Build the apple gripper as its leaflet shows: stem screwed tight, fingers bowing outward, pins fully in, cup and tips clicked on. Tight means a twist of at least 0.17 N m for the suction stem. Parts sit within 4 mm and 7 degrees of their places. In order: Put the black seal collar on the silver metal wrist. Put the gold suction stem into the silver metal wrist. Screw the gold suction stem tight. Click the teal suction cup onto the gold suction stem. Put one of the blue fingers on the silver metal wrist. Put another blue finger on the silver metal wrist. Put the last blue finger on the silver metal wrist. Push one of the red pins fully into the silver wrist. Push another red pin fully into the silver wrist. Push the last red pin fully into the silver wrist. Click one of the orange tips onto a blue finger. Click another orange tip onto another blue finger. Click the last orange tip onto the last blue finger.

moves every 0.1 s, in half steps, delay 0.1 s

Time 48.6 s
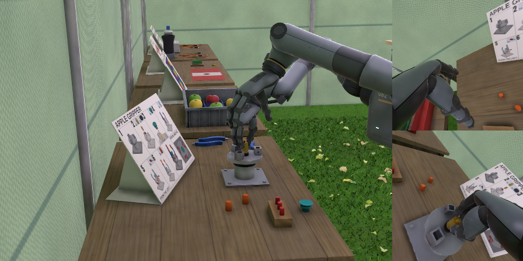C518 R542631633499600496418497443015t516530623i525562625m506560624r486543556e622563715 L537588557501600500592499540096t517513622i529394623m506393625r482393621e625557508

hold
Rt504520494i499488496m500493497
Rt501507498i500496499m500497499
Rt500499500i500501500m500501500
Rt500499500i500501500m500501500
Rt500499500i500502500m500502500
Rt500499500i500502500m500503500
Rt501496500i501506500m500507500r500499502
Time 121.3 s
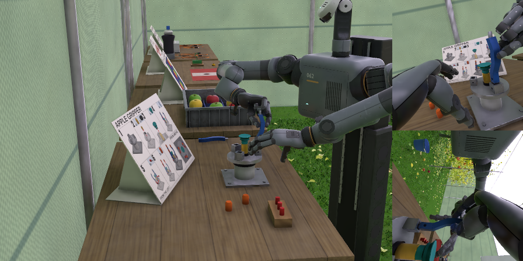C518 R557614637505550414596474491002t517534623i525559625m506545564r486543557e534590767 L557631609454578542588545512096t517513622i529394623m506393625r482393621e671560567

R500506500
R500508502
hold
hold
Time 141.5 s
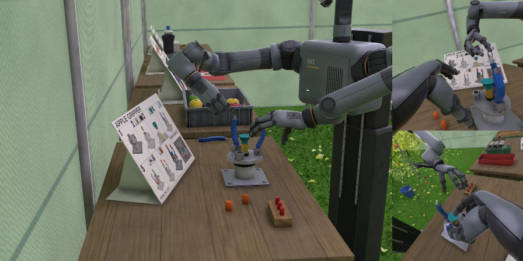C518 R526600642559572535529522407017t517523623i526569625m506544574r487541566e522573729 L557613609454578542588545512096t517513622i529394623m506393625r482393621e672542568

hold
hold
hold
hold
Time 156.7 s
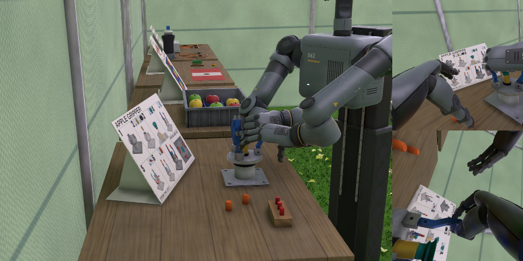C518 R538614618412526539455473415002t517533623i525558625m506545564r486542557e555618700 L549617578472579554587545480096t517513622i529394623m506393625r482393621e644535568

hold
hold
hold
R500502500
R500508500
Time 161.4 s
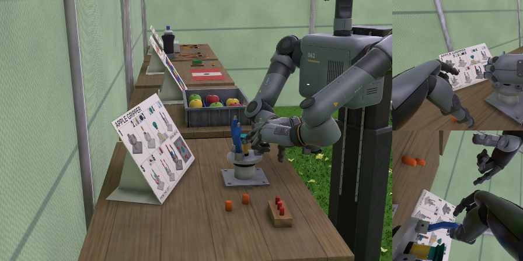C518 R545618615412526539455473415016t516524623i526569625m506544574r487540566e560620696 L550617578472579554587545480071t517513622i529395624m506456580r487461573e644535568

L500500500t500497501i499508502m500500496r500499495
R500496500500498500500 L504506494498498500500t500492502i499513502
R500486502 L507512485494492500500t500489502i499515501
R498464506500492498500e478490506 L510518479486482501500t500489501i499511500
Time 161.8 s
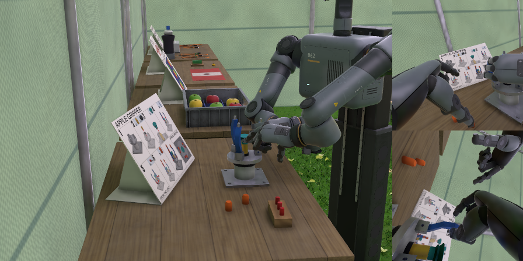C518 R545618615411526538456473415016t516524623i526569625m506544574r487540566e560619697 L550618577471580553588545481061t517508623i528405625m506456575r487460567e645535568

R497440510498486496500 L514524475476474500500t500488500i499510500
R495422512498484496500 L518526475468464496500t500490500i499511500
R493414515498484496500 L516524475462456495500t500490500i499511500
R491404517498480496500 L516522473459452491500t500490500i499511500
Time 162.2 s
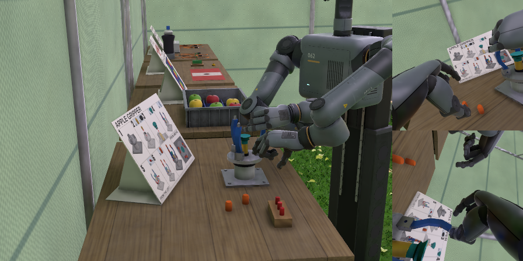C518 R544605617409529529463473411016t516524623i526569625m506544574r487540566e553616699 L553623571463588529591541493040t517494624i527419625m506456575r487460567e656533568

R489398519500476496500e483494515 L514524473459452487500t500491500i500505500
R488390521500474494500e487494511 L514524473459452483500t500492500i500505500
R486380523499472492500 L516524469458450481500t500492500
R484376525499468492500 L513520465460450479500t500500499i500506499
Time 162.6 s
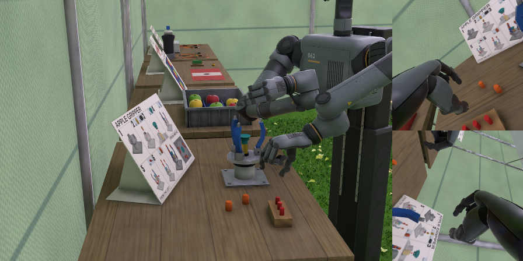C518 R542582621406533512479474406016t516524623i526569625m506544574r487540566e549614701 L556629563470595489594532515025t517483624i526427625m506456575r487460567e664539566

R480378530499464492500 L509522465462450479500t501490498i499514497m500500497r500500498
R476380534499462492500 L506526467464452477500t500498500i500499500m500500499r500501500
R475382536501456490500 L504534470468454474500t500492499i500503499r500500499
R473388540501450488500 L502546478474462476500t499502500i501492501m500500502r500500501
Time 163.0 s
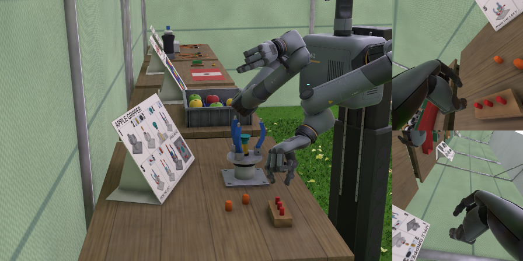C518 R537556627409538487503475403016t516524623i526569625m506544574r487540566e545608699 L560634555495590458588524540016t517477623i525434624m506456573r487460566e651543565

R469398544503444486500e475458484 L501554488483472483500t499502500
R465422547505440486500e473460494 L500548494491486491500
R464448549507438487500e476470504 L498532500496496496500
R464482549509436487500e474486532 L500516502
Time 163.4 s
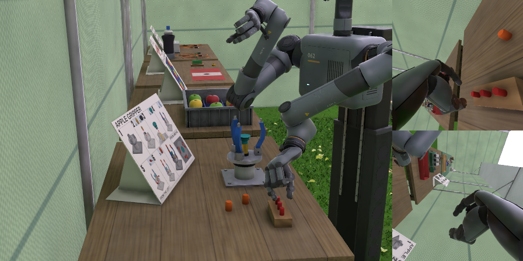C518 R531537635425548454540477411016t516524623i526569625m506544575r487540566e540601697 L561644552513585449583519552020t517478623i526429625m506456575r487460567e639549565

R463512547511436487500e471498562
R461552547511436489500e479520590
R461584543511438491500e490534605
R465606539511446491500e501534616
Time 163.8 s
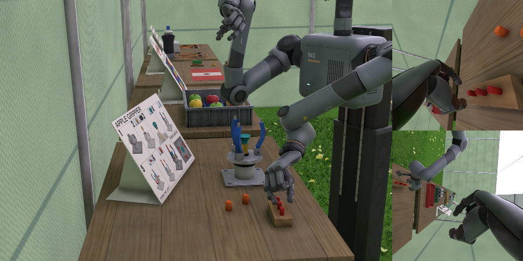C518 R524543643456557431574480436016t516524623i526569625m506544575r487540566e535604714 L561645552513585448583519552020t517479623i526429625m506456575r487460567e639549565

R470614532512452493500e508528610
R476620526512458495500e515522593
R479616520512464495500e515516573
R483602515510472495500e512508557
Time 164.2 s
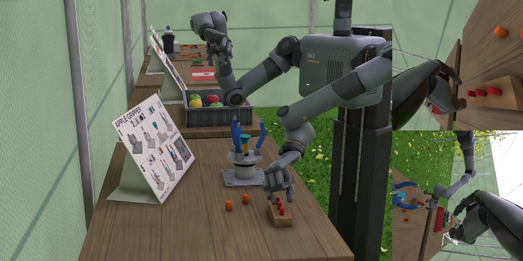C518 R518567650482564425591482463016t516524623i526569625m506544575r487540566e538609734 L561645552513585448583519552020t517479623i526429625m506456575r487460567e639549565

R487582511508478497500e510508533
R492548507504488500500
R498518502502496500500 Lt500498500i500502500
Lt501496500m500500499
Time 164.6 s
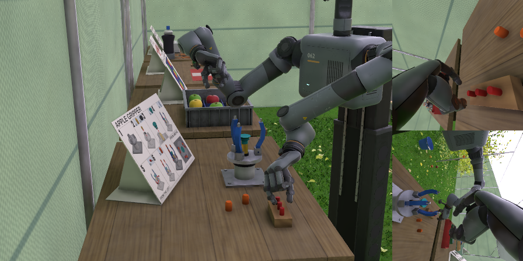C518 R516582652493567426595482474016t516524623i526569625m506544575r487540566e540610738 L561645552513585448583519552020t517479623i526429625m506456575r487460567e639549565

Lt501489498i499509498m500500497r500500498
Lt500499500i500501500m500500499r500500501
Lt500493499i499507499m500500499r500500499
Lt499505501i500496501m500500502r500500501
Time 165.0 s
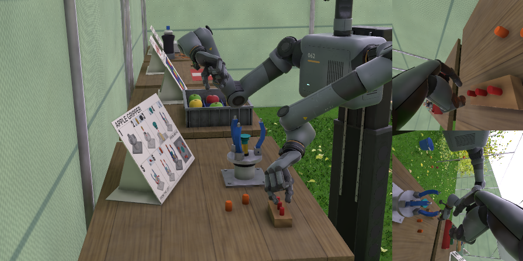C518 R516582651493567427595482474016t516524623i526569625m506544575r487540566e540610738 L561645552513585448583519552011t517473623i525434624m506456573r487460566e639549565

Lt500504501
hold
hold
L500504500
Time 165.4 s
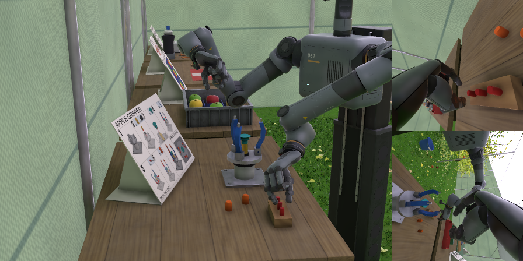C518 R516582651493568427595482474016t516524623i526569625m506544575r487540566e540610738 L561645552513585448583519552016t517476624i526431625m506456575r487460567e639549565

L500508498
L500516498
L502522498500498500500
L502524498
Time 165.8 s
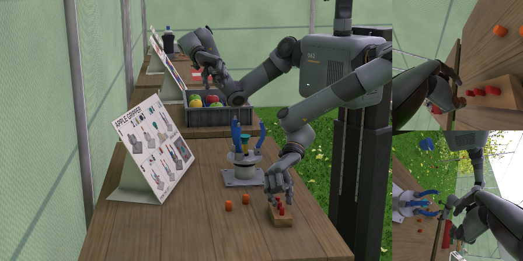C518 R516582651493568427595482474016t516524623i526569625m506544575r487540566e540610738 L561648552513585448583519552016t517476624i526431625m506456575r487460567e638551565

L500522498
L500518500
L500510500
L500504500
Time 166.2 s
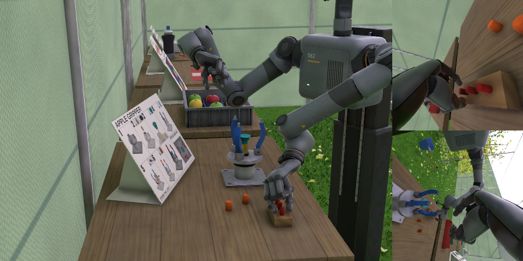C518 R516582651493568427595482474016t516524623i526569625m506544575r487540566e540610738 L561652552513585448583519553016t517476624i526431625m506456575r487460567e636553566

Lt500496500i500502500
Lt500494500i500504500
Lt500494500
Lt500495500i500504500
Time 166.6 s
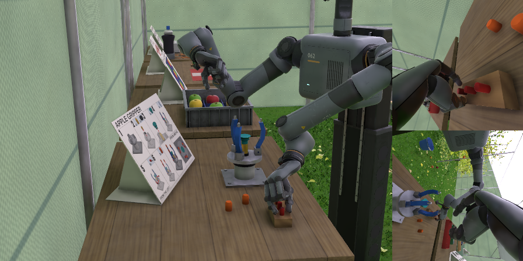C518 R516582651493568427595482474016t516524623i526569625m506544575r487540566e540610738 L561652552513585448583519553011t517472624i525433625m506456575r487460567e636553566

Lt500496500i500504500
Lt500496500i500504500
Lt500496500i500504500
Lt500496500i500504500
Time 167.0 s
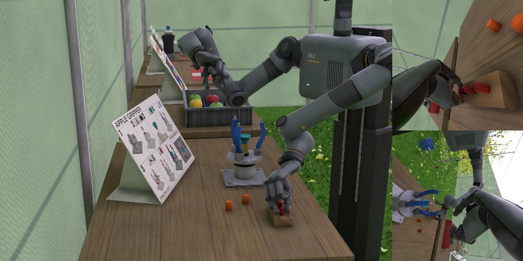C518 R516582651493568427595482474016t516524623i526569625m506544575r487540566e540610738 L561652552513585448583519553004t517467624i525438625m506456575r487460567e636553566

Li500504500
Lt500497499i500503499
Lt501491497i499508497m500500497r500500498
Lt502485494i499513494r500500497
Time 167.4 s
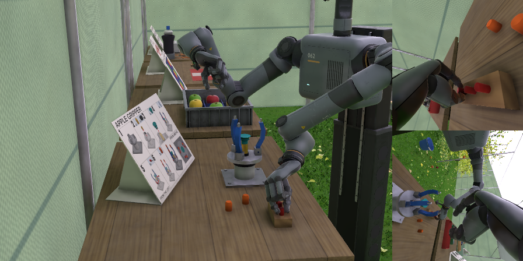C518 R516582651493568427595482474016t516524623i526569625m506544575r487540566e540610738 L561652552513585448583519553001t517466624i525440625m506456575r487460567e636553566

Lt502484494i499514494m500500497
L500494502t503484494i499515494m500500497r500500497
L500488502m500500497r500500497
L500480500t504484495i499515494m500500497
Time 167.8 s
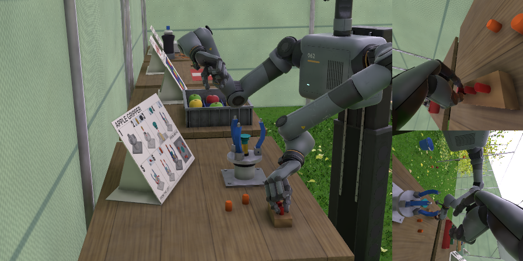C518 R516582651493568427595482474016t516524623i526569625m506544575r487540566e540610738 L561651552513585448583519553000t515464623i525441624m506456571r487460563e636553566

L500474500i499516494m500500497r500500497
L500470500m500500497
L500472500t504484494m500500497r500500497
L502478500m500500497r500499498
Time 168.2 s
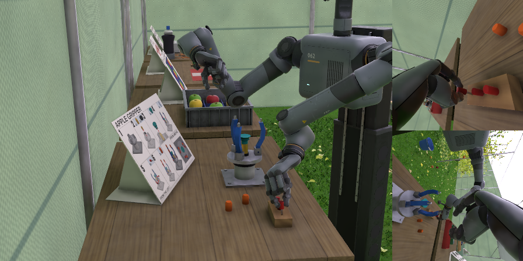C518 R516582651493568427595482474016t516524623i526569625m506544575r487540566e540610738 L561646552513585448583519553000t515464623i525441624m506456567r487460560e639549565

L500484500
L500492500
Lm500499499r500499499
hold
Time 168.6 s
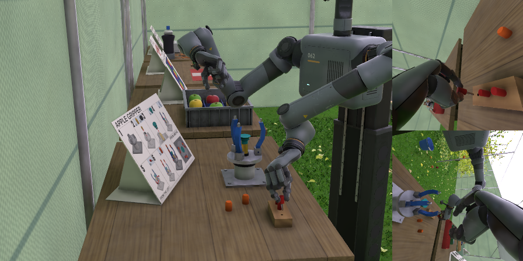C518 R516582651493568427595482474016t516524623i526569625m506544575r487540566e540610738 L561643552513585448583519553000t515464623i525441624m506455564r487458557e640548565

hold
L500488500
L500476502502500500500
L499458510512492503500
L497448520524482504500
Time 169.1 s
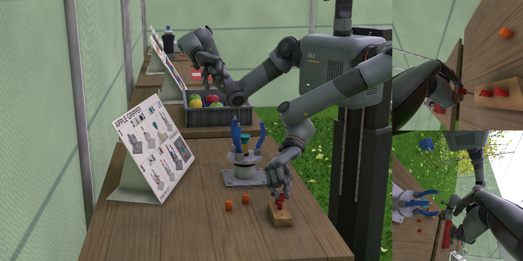C518 R516582651493568427595482474016t516524623i526569625m506544575r487540566e540610738 L561640552513585450582519554000t515464623i525441624m506455564r487458557e642546565

L495458538536474505500
L494476555547468509500t506484494i499517493r500499499
R500500500 L495492563551464512500
L495500567551462516500
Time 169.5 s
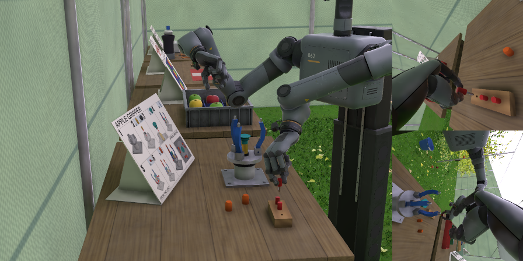C518 R516582652493567427595482474016t516524623i526569625m506544575r487540566e540610738 L560633562515597479568505573000t516464623i525441624m506455564r486457557e645544565

L499504570550462520500
L501504574550462524500
L503502574548462529500
L505500574546460531500
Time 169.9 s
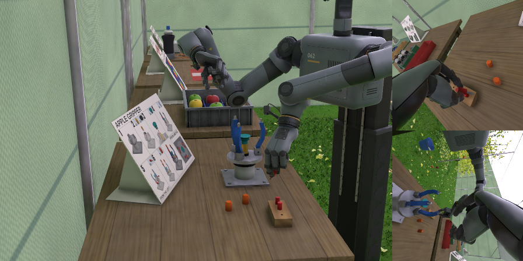C518 R516582651493568427595482474016t516524623i526569625m506544575r487540566e540610738 L559634579499598518546485587000t517464623i525441624m506455564r486457556e649547564

L507498574545462533500
L508498576543462535500
L508496576539462539500
L508496576535462542500
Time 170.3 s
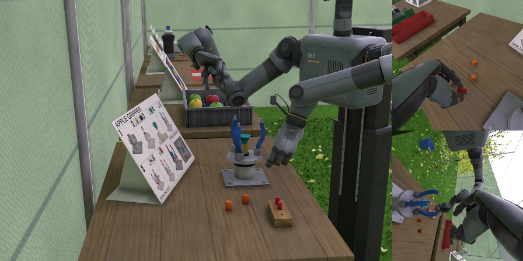C518 R516582651493568427595482474016t516524623i526569625m506544575r487540566e540610738 L559633596467584542526465590000t517464623i525441624m506455564r486457556e656550564

L503502574533464542500
L497508566527468538500
L486516557520472533500
L479524544516478527500e462554497
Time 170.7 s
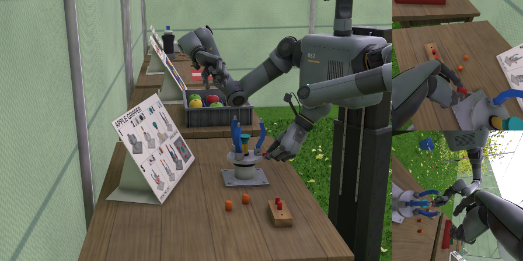C518 R516582652493568427595482474016t516524623i526569625m506544575r487540566e540610738 L558633611435560546517452586000t517464623i525441624m506455564r486457556e655558563

L476524530511486517500e464544499
L479522518505492510500e470532500
L487516509e478520502
L492512505e488514501
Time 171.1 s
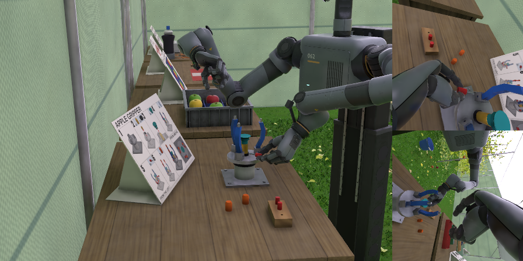C518 R516582651493568427595482474016t516524623i526569625m506544575r487540566e540610738 L553637617424549543514449585000t517464623i525441624m506455564r486457556e649565563

L494508502
hold
L498502500
hold
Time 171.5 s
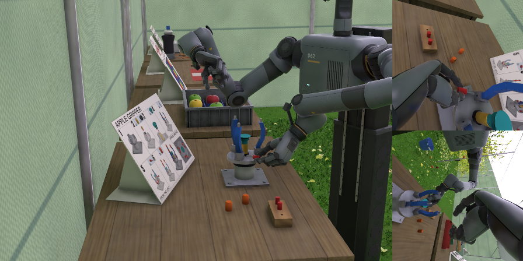C518 R516582651493568427595482474016t516524623i526569625m506544575r487540566e540610738 L552639617424549543514449585000t517464623i525441624m506455564r486457556e648567563

hold
hold
L498500502500500498500
L496500504500500496500
L494500504498500494500
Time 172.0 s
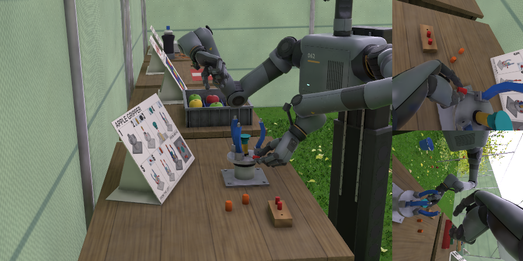C518 R516582651493568427595482474016t516524623i526569625m506544575r487540566e540610738 L551639618425550542514449585000t517464623i525441624m506455564r486457556e647567563

L494500504495500492500
L494500506495502492500
L494500506498502494500
L494500502
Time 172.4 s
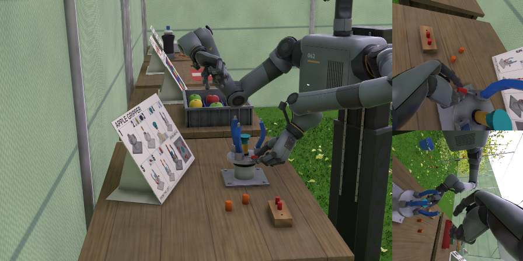C518 R516582651493568427595482474016t516524623i526569625m506544575r487540566e540610738 L550639619427554542512450586000t517464623i525441624m506455564r486457556e644566564

L494500502
L494500502
L494500502
L494500504
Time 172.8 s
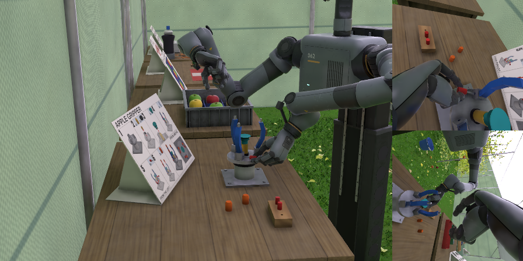C518 R516582651493568427595482474016t516524623i526569625m506544575r487540566e540610738 L549639619428555542511450586000t517464623i525441624m506455564r486457556e642567564

L494500504
L494498502
hold
L500500500
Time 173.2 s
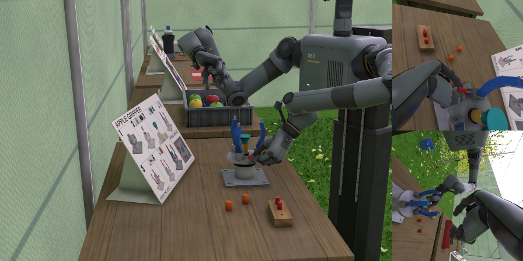C518 R516582651493568427595482474016t516524623i526569625m506544575r487540566e540610738 L548639620428555542511450586000t517464623i525441624m506455564r486457556e641567564

hold
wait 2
L498500502
L494500504
L488500507
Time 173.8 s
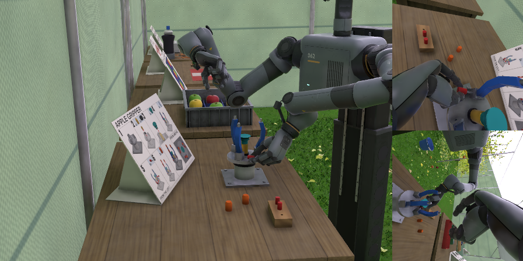C518 R516582651493568427595482474016t516524623i526569625m506544575r487540566e540610738 L547639620428555542511450586000t517464623i525441624m506455564r486457556e640567564

L484500507
L484500507
L486500507
L488500507
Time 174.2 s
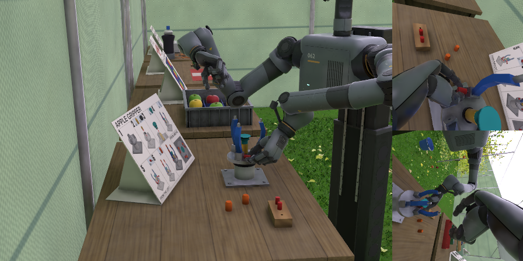C518 R516582651493568427595482474016t516524623i526569625m506544575r487540566e540610738 L544639621428555542511450586000t517464623i525441624m506455564r486457556e638568565

L490500507
hold
hold
hold
L498500504
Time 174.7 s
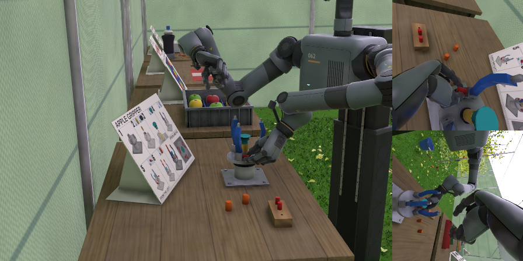C518 R516582651493568427595482474016t516524623i526569625m506544575r487540566e540610738 L543639622428556541511450586000t516463623i525441625m506455564r486457556e636569565

L500500502t503488497i499514495
Lt501496499i500505498
Lt500501500i500499500
Lt500501500
Lt500502500i500498500
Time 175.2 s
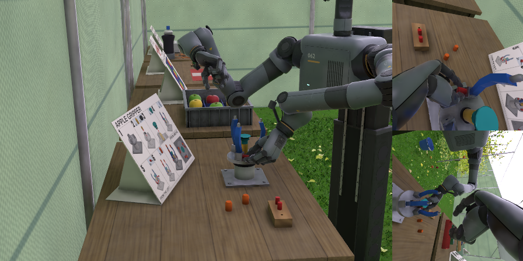C518 R516582651493568427595482474016t516524623i526569625m506544575r487540566e540610738 L543639622428555542511450586001t516465623i525439625m506455564r486457556e636569565

Lt500502500i500498500
Lt501506500i501495500m500500502r500501502
Lt501506500i501495500m500501505r500501505
Lm500502507r500501505
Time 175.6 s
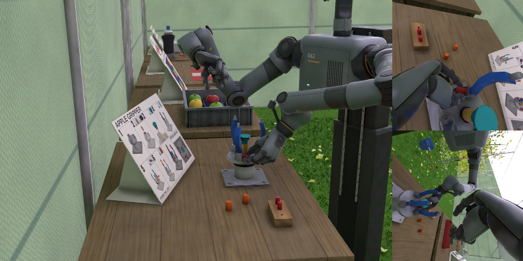C518 R516582652493568427595482474016t516524623i526569625m506544575r487540566e540610738 L543639622428555542512450586007t516469623i525436625m506455565r486458557e636569565

Lt500503500i500500501m500501507r500501505
L502500500i500501500m500500506r500501505
L506496498r500501505
L512490493
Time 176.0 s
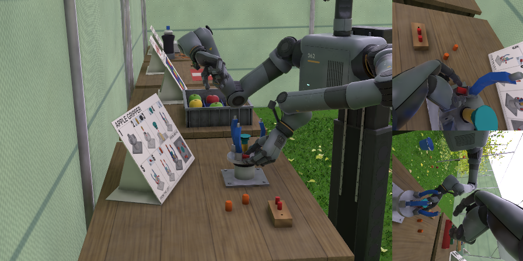C518 R516582652493568427595482474016t516524623i526569625m506544575r487540566e540610738 L543639622428555542512450586011t517473623i525434625m506456573r487459564e637568565

L521484488m500500501
L527480486
L525482486
L517486491
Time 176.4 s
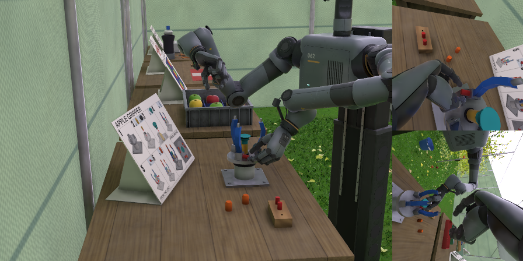C518 R516582651493567427595482474016t516524623i526569625m506544575r487540566e540610738 L548636619428555542511450586011t517473623i525435625m506456575r487459566e643565564

hold
hold
hold
hold
